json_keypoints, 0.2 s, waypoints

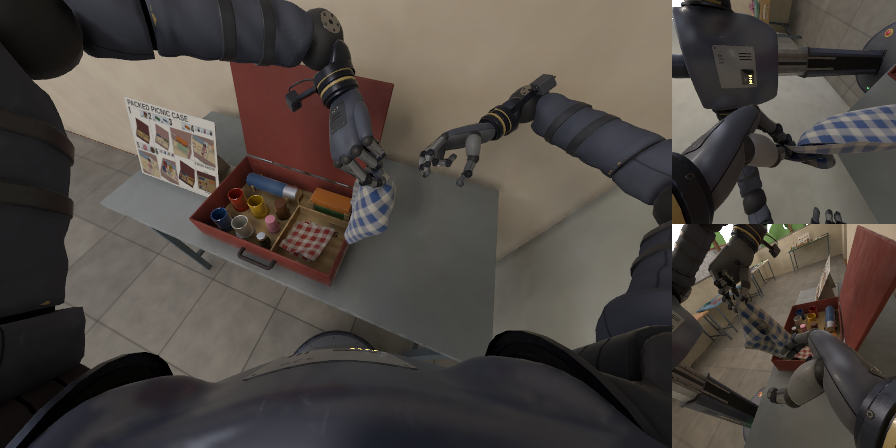R 458 -260 365, -75 38 -54, 46 89 -1, 57, tips 15 11 125, 23 83 125, 6 83 125, -10 40 66, -22 39 60. L 397 -91 434, -20 -69 -70, 94 -33 5, 0, tips 12 -41 124, 24 -46 124, 7 -53 126, -10 -43 56, -22 -42 51. Base. Head -3 58. Camera 119 -4 727, 53 -3 -85, -5 -100 0
{"right": {"points": [547.5, -306.1, 430.0, 439.7, -294.1, 365.8, 475.4, -226.0, 364.8], "thumb": [15.2, 11.1, 124.6], "index": [23.4, 82.9, 125.1], "middle": [6.4, 83.1, 125.0], "ring": [-9.7, 40.3, 65.8], "little": [-21.5, 39.2, 59.5]}, "left": {"points": [420.2, -8.5, 518.1, 406.1, -94.0, 434.5, 387.2, -87.5, 433.4], "thumb": [12.3, -40.9, 124.5], "index": [23.5, -46.2, 124.3], "middle": [7.0, -53.1, 126.3], "ring": [-9.7, -42.8, 56.0], "little": [-21.8, -41.7, 51.2]}, "base": [0.0, 0.0, 0.000], "head": [-0.053, 1.013]}

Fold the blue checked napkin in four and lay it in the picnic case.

{"right": {"points": [554.7, -259.1, 422.6, 444.7, -259.2, 361.2, 472.3, -187.2, 360.0], "thumb": [15.4, 10.9, 124.6], "index": [23.4, 83.4, 125.1], "middle": [6.3, 83.9, 125.2], "ring": [-9.7, 39.7, 65.8], "little": [-21.5, 39.2, 60.1]}, "left": {"points": [417.0, -5.4, 521.7, 392.6, -82.1, 432.1, 374.9, -72.8, 431.2], "thumb": [20.1, -77.0, 105.3], "index": [17.8, -31.3, 116.4], "middle": [4.0, -33.4, 114.6], "ring": [-10.2, -42.4, 56.1], "little": [-21.2, -40.8, 51.8]}, "base": [-0.1, 0.0, 0.000], "head": [-0.053, 1.011]}
